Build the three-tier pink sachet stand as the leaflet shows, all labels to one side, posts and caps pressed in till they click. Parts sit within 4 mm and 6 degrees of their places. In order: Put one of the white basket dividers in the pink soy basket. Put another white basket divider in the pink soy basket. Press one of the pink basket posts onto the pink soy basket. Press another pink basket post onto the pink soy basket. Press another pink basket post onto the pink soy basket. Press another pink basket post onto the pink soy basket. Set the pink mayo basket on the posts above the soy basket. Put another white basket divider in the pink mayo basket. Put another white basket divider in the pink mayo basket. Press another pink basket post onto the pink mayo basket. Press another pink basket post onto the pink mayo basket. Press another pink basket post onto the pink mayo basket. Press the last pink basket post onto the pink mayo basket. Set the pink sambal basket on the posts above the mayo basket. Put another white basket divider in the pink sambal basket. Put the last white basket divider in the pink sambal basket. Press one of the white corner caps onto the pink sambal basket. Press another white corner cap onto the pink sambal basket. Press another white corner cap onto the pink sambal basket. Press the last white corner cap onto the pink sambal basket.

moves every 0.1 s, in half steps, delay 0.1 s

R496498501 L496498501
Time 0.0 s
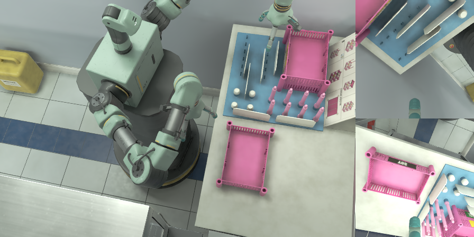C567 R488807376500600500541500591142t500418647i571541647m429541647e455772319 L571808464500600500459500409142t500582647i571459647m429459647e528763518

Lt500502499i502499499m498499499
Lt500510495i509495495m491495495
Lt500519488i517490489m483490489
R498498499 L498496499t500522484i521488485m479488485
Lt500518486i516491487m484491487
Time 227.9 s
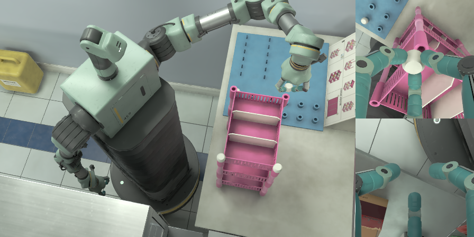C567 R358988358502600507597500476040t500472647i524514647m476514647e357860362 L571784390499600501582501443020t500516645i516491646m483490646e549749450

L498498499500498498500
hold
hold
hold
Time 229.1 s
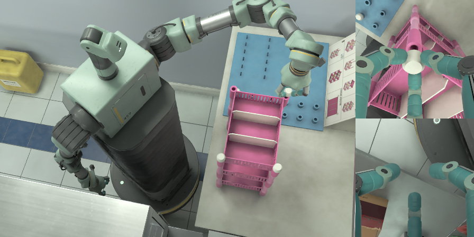C567 R358988358502600507597500476040t500472647i524514647m476514647e357860362 L571787389499600501583501444020t500516645i516491646m483490646e549751450

L496512501
L496512501
L496510501t500473483i463520469m538519469
L496510499
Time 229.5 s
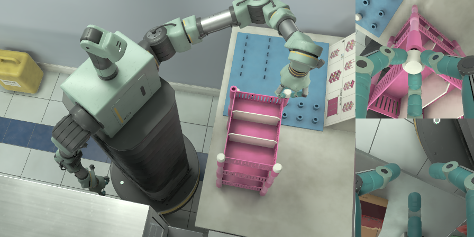C567 R358988358502600507597500476040t500472647i524514647m476514647e357860362 L571789389499600500583501444020t500516645i516491646m483490646e550753451

L496510499
L496512499
L498512500
L498512500
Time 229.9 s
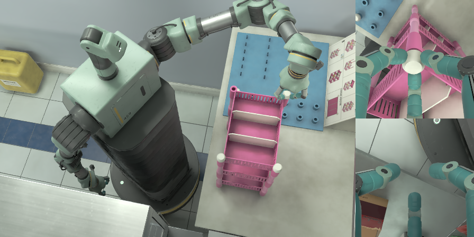C567 R358988358502600507597500476040t500472647i524514647m476514647e357860362 L571792389499600500583501444020t500516645i516491646m483490646e550754452

L496510501
L496510501
L496514501
L496518501
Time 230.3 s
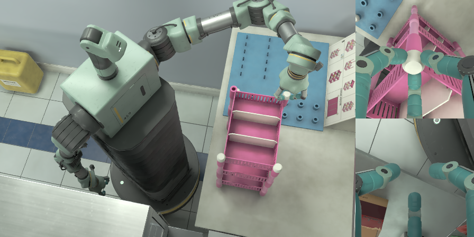C567 R358988358502600507597500476040t500472647i524514647m476514647e357860362 L571793389499600500583500444020t500516645i516491646m483490646e550756452

L496520501
L498498500
Lt500472482i464521469m536521470
hold
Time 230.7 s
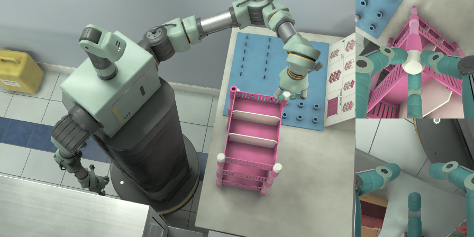C567 R358988358502600507597500476040t500472647i524514647m476514647e357860362 L571793389499600500583501444020t500516645i516491646m483490645e550756452

hold
hold
hold
L496498501t500482490i476514484m524514485
L496496501t500497498i495503498m505503498
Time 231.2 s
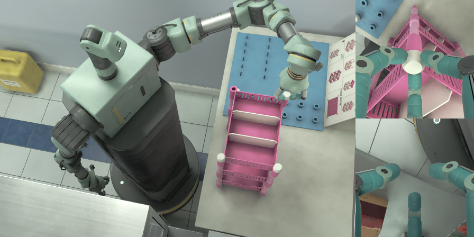C567 R358988358502600507597500476040t500472647i524514647m476514647e357860362 L571793389499600500583501444023t500518645i517491646m482490646e550756452

Lt500501500i501500500m499500500
L496494501t500502500i502499500m498499500
L496476501t500503500i502498500m498498500
L497458503500502500500t500506500i505497500m496497500
L495446520500506500500t500515501i513492500m488492500
L493454545500514500500t500517501i515491500m486492500
